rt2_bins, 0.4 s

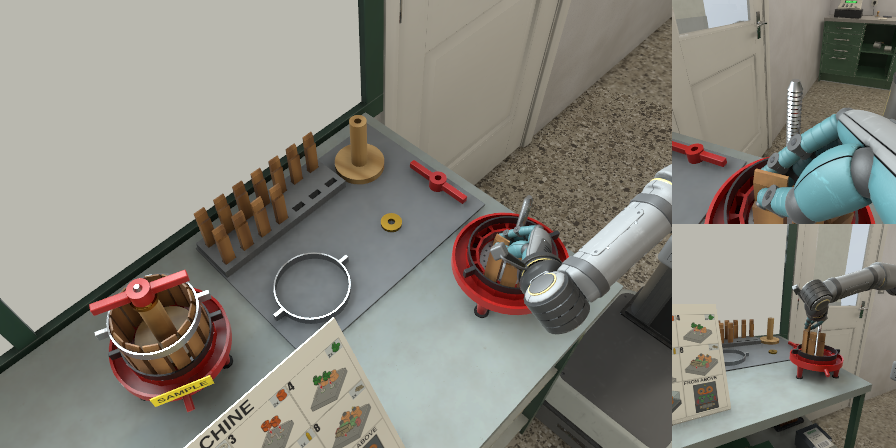R 466 -270 197, -1 -70 -71, -100 -2 3, 1, tips 13 31 105, 21 45 106, 5 45 106. Base. Camera 1015 -15 1024, -37 -46 -80, -73 68 -6

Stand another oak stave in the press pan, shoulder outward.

0 128 128 126 128 128 128 255 128 128 128 128 128 128 128 128 128 128 128 128
